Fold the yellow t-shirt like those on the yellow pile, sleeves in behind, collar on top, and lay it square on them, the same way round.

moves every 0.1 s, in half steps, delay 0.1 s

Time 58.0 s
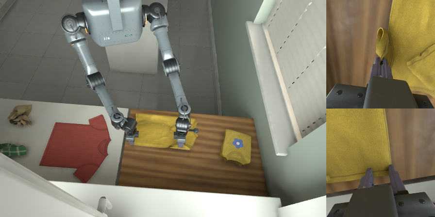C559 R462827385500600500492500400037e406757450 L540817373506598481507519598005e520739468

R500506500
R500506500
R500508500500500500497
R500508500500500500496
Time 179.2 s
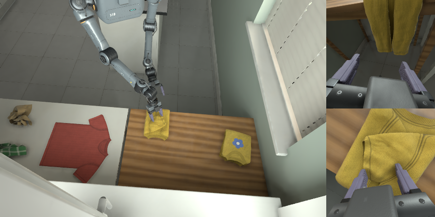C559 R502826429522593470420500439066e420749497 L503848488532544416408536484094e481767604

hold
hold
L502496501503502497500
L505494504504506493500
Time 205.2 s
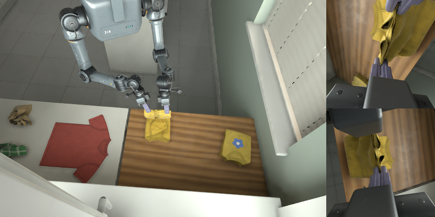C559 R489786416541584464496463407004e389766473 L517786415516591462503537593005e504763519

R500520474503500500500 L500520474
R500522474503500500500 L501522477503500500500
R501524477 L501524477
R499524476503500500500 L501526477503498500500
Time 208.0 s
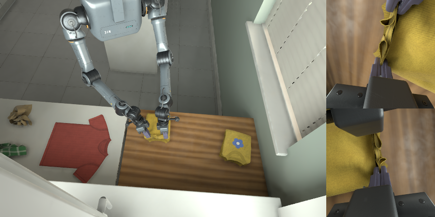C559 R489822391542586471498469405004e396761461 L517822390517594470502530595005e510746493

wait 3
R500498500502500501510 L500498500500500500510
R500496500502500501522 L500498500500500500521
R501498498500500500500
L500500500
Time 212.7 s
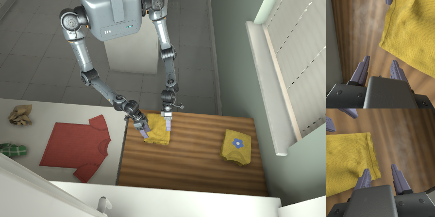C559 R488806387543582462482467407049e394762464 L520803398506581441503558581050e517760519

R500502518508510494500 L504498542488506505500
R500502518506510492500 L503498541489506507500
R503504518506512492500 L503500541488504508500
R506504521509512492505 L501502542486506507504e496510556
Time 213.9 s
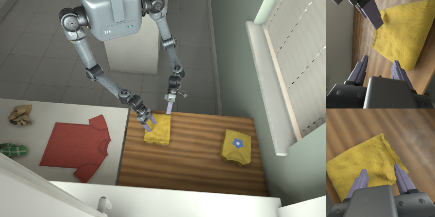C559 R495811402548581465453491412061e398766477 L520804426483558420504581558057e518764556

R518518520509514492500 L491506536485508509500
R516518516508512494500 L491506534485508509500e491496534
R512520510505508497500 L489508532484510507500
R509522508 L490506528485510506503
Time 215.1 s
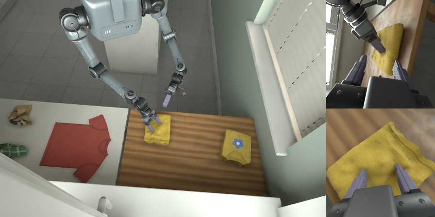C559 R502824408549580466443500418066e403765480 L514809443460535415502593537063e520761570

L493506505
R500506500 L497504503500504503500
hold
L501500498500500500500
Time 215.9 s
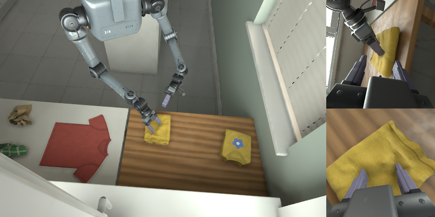C559 R502825408550580466443500418066e403765480 L513810444457534416502593537063e521761570

hold
B495503500
B484509500
B471515500
L500502513 B465519500
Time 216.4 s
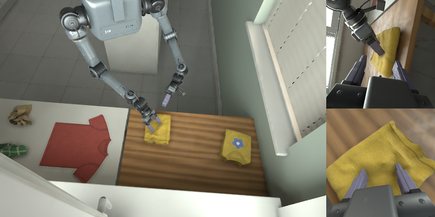C559 R502824409550580465443500418066e403765483 L513810446457534416502593537063e521761573

B469517500
B481511500
hold
hold
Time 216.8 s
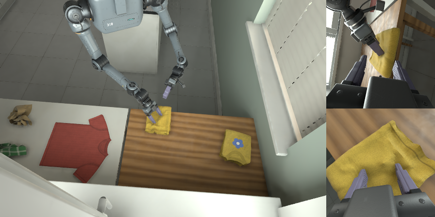C559 R503825426550580466443500418066e404765497 L514810463457534417502593537063e522761588

hold
hold
hold
hold
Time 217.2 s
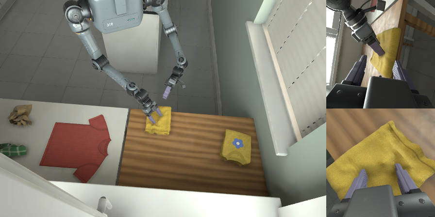C559 R503825425550580466443500418066e404765497 L514810462457534416502593537063e522761587

hold
hold
R500500500
hold
R500500500
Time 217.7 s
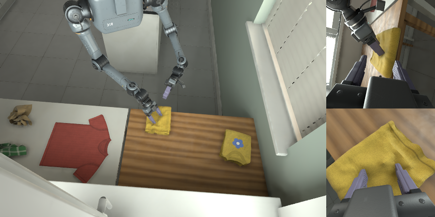C559 R503824425550580466443500418066e404765497 L514810462457534416502593537063e522761587

R500496500 L500502500
R499492502
R499490502 L500502500
R498488499 L499504502
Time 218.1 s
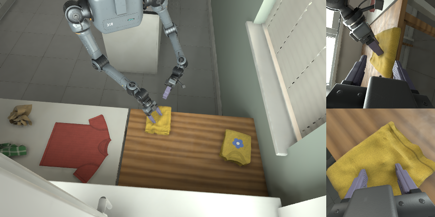C559 R503823425550580466443500418066e403765497 L514810462457534416502593537063e522761587

R498484499 L499504502500500500503
R497480500 L500506500
R497476500 L500506500
R497474500493494499500 L500506500
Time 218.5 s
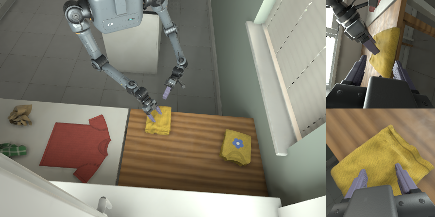C559 R502820426550580466443500418066e403765498 L513811462457534416502593537066e522761587

R496472499486488499503 L500506503
R496472499481482498500 L499508502
R496472499477480497505 L499508502
R494472498474478497500 L500506500
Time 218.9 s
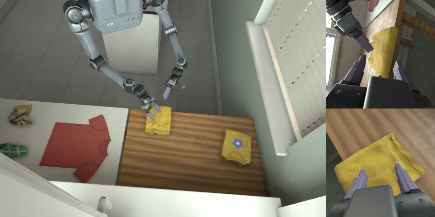C559 R501813425554575462452491413066e398766498 L513813462457534417502593537066e522761587

R493472499476478498507 L499506502
R493472499476478498500 L499508502
R493472499474478497500 L499508502
R490472500474478497500 L499508502
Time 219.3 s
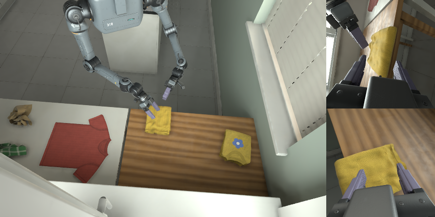C559 R500808425561568459464477409073e390767496 L513814463457534416502593537066e522761586

R490470500476478498503 L499508502
R488470498477478497500 L500506500
R488470498477478497500 L500506500
R487472497474478497500 L499508502
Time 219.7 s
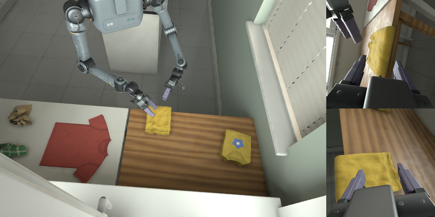C559 R497800425570557458481458411076e381767493 L513816463457534416502593537066e521761586

R487470497474478497503 L500508503500500500503
R487470497476478498500 L502506501
R487468497476480498500 L500506500
R485470496476480498500 L500508500
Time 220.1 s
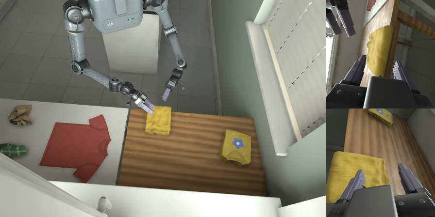C559 R495794424578548460494442419079e372765488 L513817463457534416502593537066e521761586

R484470497474478497504 L499508502
R483468496475478495500 L499506502
R483466496477478497500 L499506502
R483468496476478498500 L500508500
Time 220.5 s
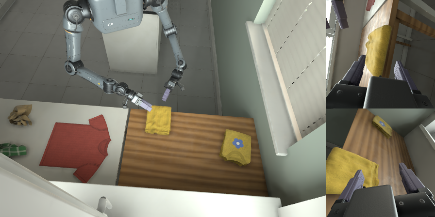C559 R491787424585539465505428431083e364763484 L513819463457534416502593537069e521762585

R483468496476478498503 L500508500
R480468496476478498500 L500508500
R478466495474478497500 L499508502
R478466495474478497500 L499506502
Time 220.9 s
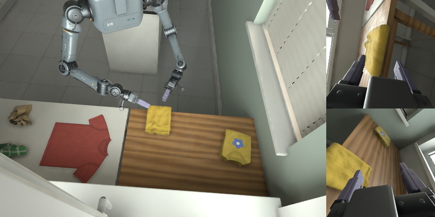C559 R487780423591532473514416448086e357758478 L513821464457534416502593537069e521762585

R480466496476478498504 L499506502
R478466495476478498500 L502506501
R477466494477478497500 L500506500
R475466495477478497500 L499508502
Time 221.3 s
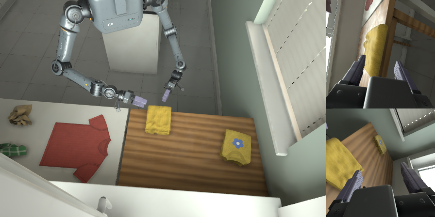C559 R482772422595526483520407468090e351753472 L513822464457534416502593537069e521762584

R477466497476480498503 L499508502
R480470496478480498500 L502506501
R483472496481482498500 L502504501
R483476496484486497500
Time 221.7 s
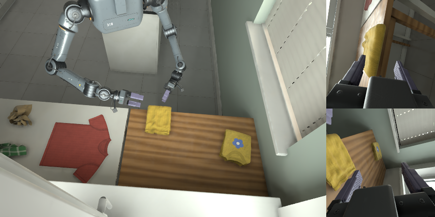C559 R477765421597522494521403487093e346746466 L513824464457534416502593537069e521762584

R484480497486488499500 L500504500
R488486498490490500500
R494488498493492499500 L500502500
R496494499496496499500
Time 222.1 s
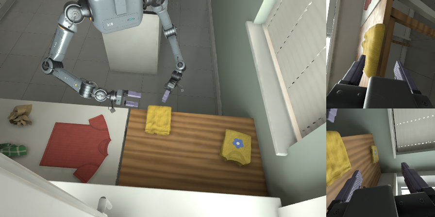C559 R474761421598521500521402498093e343742463 L513824464457534416502593537069e521762584

hold
hold
hold
hold
hold
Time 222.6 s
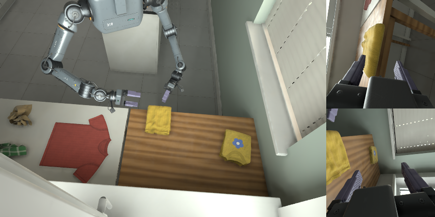C559 R474761420598521501521402500093e343742462 L513824464457534416502593537069e521762584

R500500500 L502500501 B500500499
L504500501 B499500498
L507500501501498498500 B498500497
L506500502 B498500495
L506500502500498500500 B498500494
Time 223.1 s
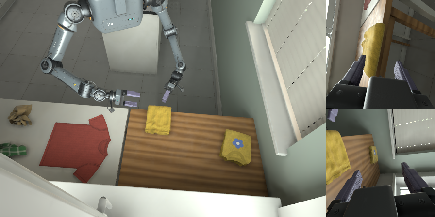C559 R473761421598521500521402500093e342742463 L513824464457535417502593537069e521762584

L510500500 B497500494
L512500502500496500500 B497500493
L513500503 B496500492
L513500503500496500500 B496500491
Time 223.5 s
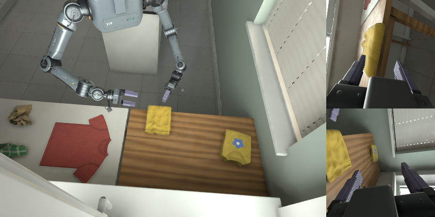C559 R469761421598521498521402499093e340742466 L513824464457535417502593537069e522762584

L516500503500496500500 B495500490
L516500503500496500500 B495500489
L519500502500494500500 B494501488
L520500504500494500500 B494501487
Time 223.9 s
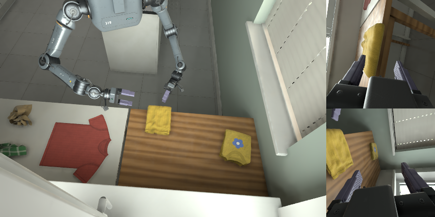C559 R464761422598521495521402498093e337742471 L513824464457535417502593537069e522761584

L522500505500494500500 B494500486
L522500505500494500500 B493500485
L523500503500494500500 B493500484
L526500506500494500500 B492500483
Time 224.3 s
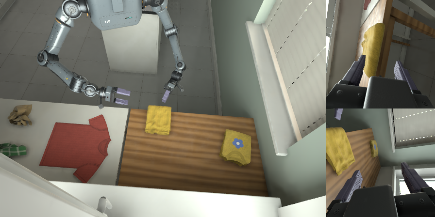C559 R458760423597521491521402498093e332742478 L513824464457534417502593537069e523761584

L527500504500494500500 B492501483
L526500506500492500500 B492501482
L531500507500492500500e494502508 B492500482
L530500504500492500500 B491500481
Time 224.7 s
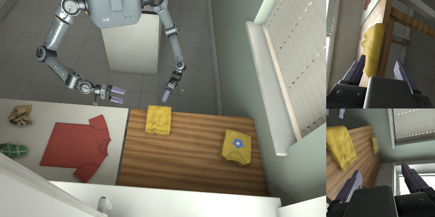C559 R450761425597521485520402496093e328742486 L513824464457534417502593537069e524760584

L527502504502492501500 B491501480
L531500507500492500500 B490501479
L535500508500492500500 B490500479
L533500507500490500500 B490500479
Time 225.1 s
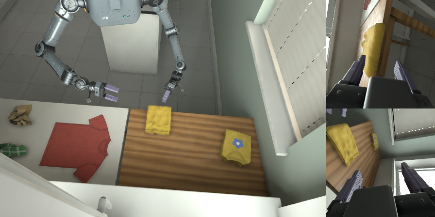C559 R441760428596521480520402495093e323742496 L513824464457534417502593537069e524760584

L532500505500490500500 B490501478
L533500507500492500500 B490501477
L538500508500492500500 B490500477
L536500506500490500500 B489500477
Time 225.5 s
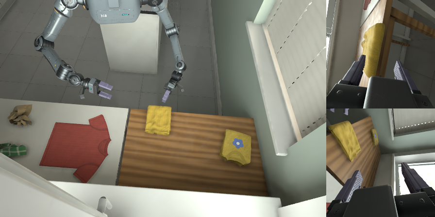C559 R431761432594521473520402494093e318742508 L513824464457535417502593537069e525760584

L536500506500490500500 B489501476
L536500509500490500500 B489501476
L539500509500490500500 B489501476
L536500506500490500500 B489500476
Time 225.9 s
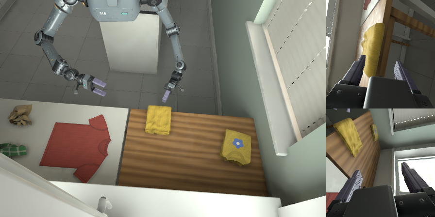C559 R421761437592521466519402492093e313742521 L513824464457535417502593537069e526759584

L536500506500490500500 B488500475
L538500508500490500500 B488501475
L539500509500490500500 B489501475
L539500506500490500500 B489501475
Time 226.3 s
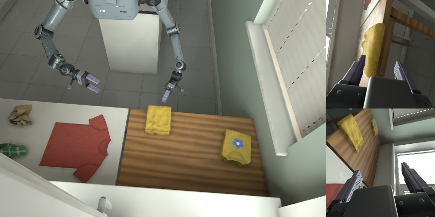C559 R410761443589521459519402491093e310742535 L513824464457535417502593538069e527758584

L537500505500490500500 B489500475
L536502509500490500500 B488500475
L538500508500490500500e493500512 B488501475
L539498506500490500500 B489501476
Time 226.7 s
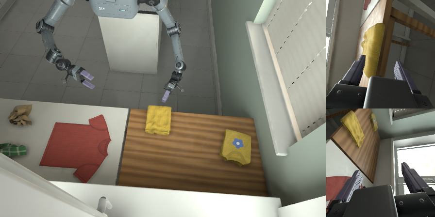C559 R400761450586521453518402490093e307742549 L513824464457534417502593537069e528757583

L539500506500490500500 B489501476
L536500506500490500500 B489500476
L535500508500490500500 B489500476
L535500508500490500500 B489501476
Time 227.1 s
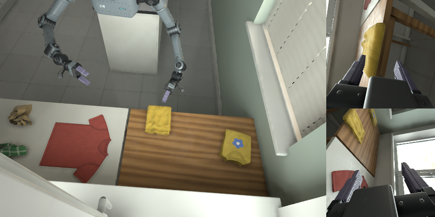C559 R391761457582521446517402488093e306742563 L513824464457535417502593538069e528757583

L536500506500490500500 B489501476
L536500506500492500500 B489501477
L533500507500492500500 B490500478
L535500505500490500500 B490500478
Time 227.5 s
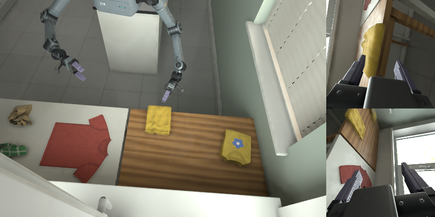C559 R383761465578521441516402487093e306742577 L513824463456534417502593538069e529756583

L532500505500490500500 B490500478
L531502507500492500500 B490501479
L533500507500492500500 B491501480
L533498504500492500500 B491501481
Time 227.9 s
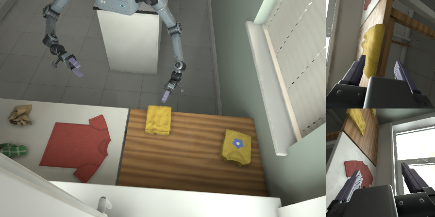C559 R376761472574521436515402486093e306742589 L513824463456534417501593538069e530756583

L529500503498492499500 B491500481
L526502506500492500500 B491500481
L525502507500494500500 B492500482
L527498504500494500500 B493501483
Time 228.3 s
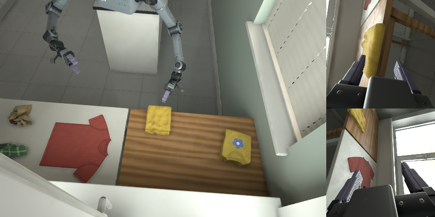C559 R370761479570521431514402485093e307742600 L512824463456534417501593537069e530755582

L527498502500492500500 B493501484
L523500503500494500500 B493500485
L521502507500494500500 B493500485
L520500504500494500500 B493500486
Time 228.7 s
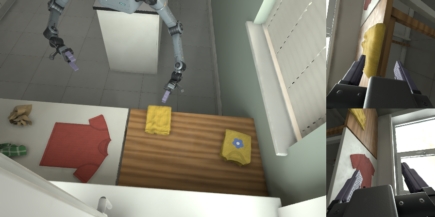C559 R366761485566521428514402485093e309742609 L513824463456534417502593537069e531755582

L519498502500494500500 B494500487
L520500504 B495500488
L516502503500496500500 B495500489
L514500501500496500500 B495500490
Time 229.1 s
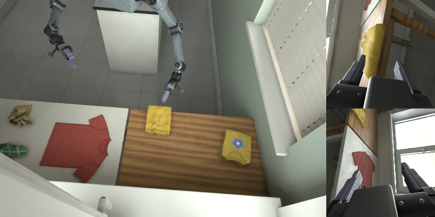C559 R362761490563521426513402484093e310742617 L512824463456534417502593537069e531755582

L513500503500496500500 B496501491
L513500503 B496501492
L511498499500496500500 B497500493
L510498500 B497500494
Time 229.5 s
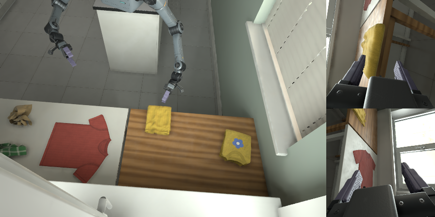C559 R361761493562521424513402484093e312742622 L512824463456534417502593537069e532754582

L506500502 B498500495
L507500501 B498500496
L506500499500498500500 B498500497
L502500501 B499500498
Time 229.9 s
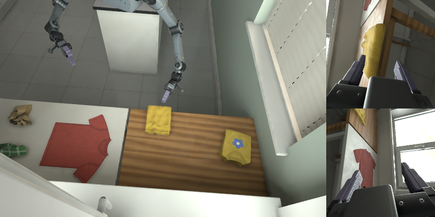C559 R359761496560521423512402484093e313742625 L513824463456534417502593537069e532754582

L500502503
hold
hold
hold
